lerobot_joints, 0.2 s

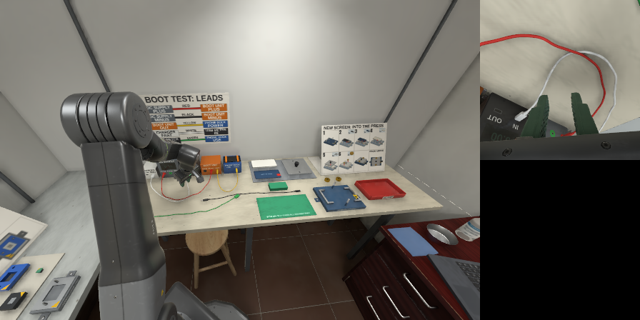R joints 50 41 82 26 44 -65, 430 -430 85, 41 -2 -91, 4 100 -1, 28. Torso joints 460. Base. Camera -123 -76 666, 42 -68 -60, -85 -53 0
{"j1.pos": 50.1, "j2.pos": 40.7, "j3.pos": 81.8, "j4.pos": 25.6, "j5.pos": 43.6, "j6.pos": -64.6, "grip.pos": 25, "t1.pos": 460.0, "forward.pos": 0.0, "left.pos": 0.0, "turn_left.pos": 0.0}

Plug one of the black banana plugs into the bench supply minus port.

{"j1.pos": 56.3, "j2.pos": 40.7, "j3.pos": 81.8, "j4.pos": 28.3, "j5.pos": 49.5, "j6.pos": -80.4, "grip.pos": 25, "t1.pos": 460.0, "forward.pos": 0.1, "left.pos": -0.2, "turn_left.pos": 0.0}
